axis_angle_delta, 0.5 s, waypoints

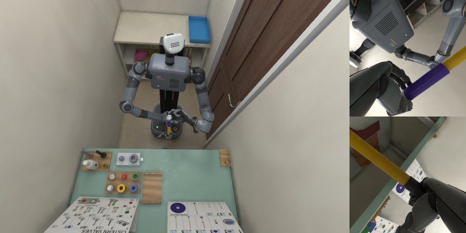R 509 17 875, 89 -46 -4, 46 89 0, 33, tips 17 -10 123, 24 40 66, 6 39 66, -13 36 60. L 453 51 1203, 35 -94 0, 94 35 -1, 26, tips 7 -25 123, 25 -67 125, 6 -67 125, -14 -43 57. Base. Camera 853 65 2051, -44 1 -90, -10 99 6

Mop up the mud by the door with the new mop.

right position: 0.0 0.0 0.0; rotation: 0.22 0.96 0.18 0.8; gripper: 3.5; thumb: 0.0 0.0 0.0; index: 0.0 0.2 -0.3; middle: 0.0 0.3 -0.4; ring: 0.0 0.2 -0.2
left position: -0.2 0.0 0.3; rotation: 0.66 -0.75 0.01 0.4; gripper: 5.2; thumb: 0.9 1.5 0.0; index: 0.1 -1.5 -0.1; middle: 0.0 -1.5 -0.1; ring: 0.0 0.3 0.7
base: 0.0 0.0 0.0
